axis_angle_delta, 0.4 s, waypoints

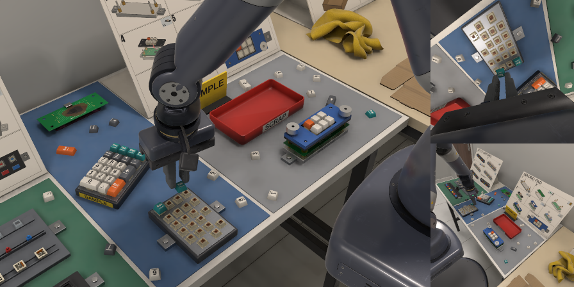R 433 190 871, 11 -5 -99, 31 95 -1, 14. Base. Camera -10 604 1477, 49 -57 -66, -76 -65 0

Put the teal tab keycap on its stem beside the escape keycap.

position: 0.9 2.4 -0.6; rotation: 0.03 -0.01 1.00 10.7; gripper: 1.1
